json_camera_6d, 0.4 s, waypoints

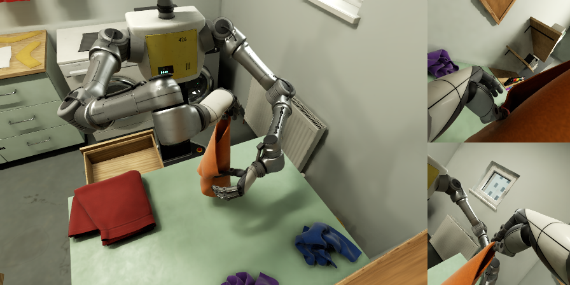R 39 -85 683, 35 23 91, 57 -82 -1, 0, tips 17 41 135, 25 54 136, 9 57 136, -11 51 131. L 12 143 848, -97 4 23, 13 -75 65, 38, tips 14 -24 134, 25 -78 136, 7 -78 135, -11 -78 132. Base. Camera 1748, 5 -66 -75
{"right": {"position": [0.039, -0.085, 0.683], "rotation": [-0.741, -0.525, 0.419, 0.573, -0.819, -0.014], "gripper": 0.000, "thumb": [0.017, 0.041, 0.135], "index": [0.025, 0.054, 0.136], "middle": [0.009, 0.057, 0.136], "ring": [-0.011, 0.051, 0.131]}, "left": {"position": [0.012, 0.143, 0.848], "rotation": [-0.200, -0.665, -0.720, 0.126, -0.746, 0.654], "gripper": 0.038, "thumb": [0.014, -0.024, 0.134], "index": [0.025, -0.078, 0.136], "middle": [0.007, -0.078, 0.135], "ring": [-0.011, -0.078, 0.132]}, "base": [0.000, 0.000, 0.000]}

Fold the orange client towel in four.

{"right": {"position": [0.040, -0.086, 0.683], "rotation": [-0.733, -0.530, 0.426, 0.579, -0.815, -0.017], "gripper": 0.000, "thumb": [0.023, 0.086, 0.110], "index": [0.018, 0.028, 0.123], "middle": [0.005, 0.042, 0.128], "ring": [-0.011, 0.051, 0.131]}, "left": {"position": [0.013, 0.143, 0.848], "rotation": [-0.203, -0.665, -0.719, 0.123, -0.746, 0.655], "gripper": 0.037, "thumb": [0.014, -0.024, 0.135], "index": [0.025, -0.078, 0.136], "middle": [0.007, -0.078, 0.135], "ring": [-0.011, -0.078, 0.132]}, "base": [0.000, 0.000, 0.000]}
